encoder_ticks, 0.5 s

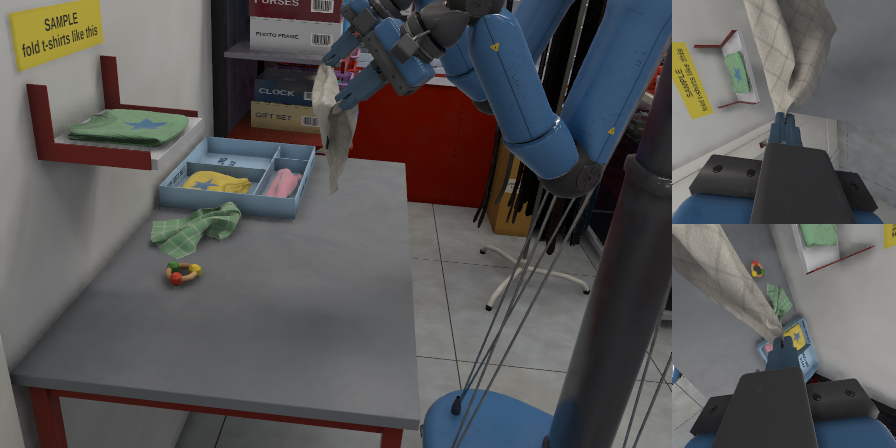R joints -30 19 123 -17 -103 -61, 550 -12 1234, 66 6 -75, 75 -17 64, 2. L joints 21 6 140 25 -104 -121, 499 283 1233, 69 -16 -70, -62 36 -70, 2. Torso joints 841. Base. Camera 457 1141 1443, 5 -90 -43, -99 -8 7
1702,2262,3450,1856,875,1359,2,2292,2116,3638,2330,860,667,2,841,0,0,2048

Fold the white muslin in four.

1702,2264,3451,1855,872,1358,0,2292,2117,3639,2331,859,668,0,841,0,0,2048
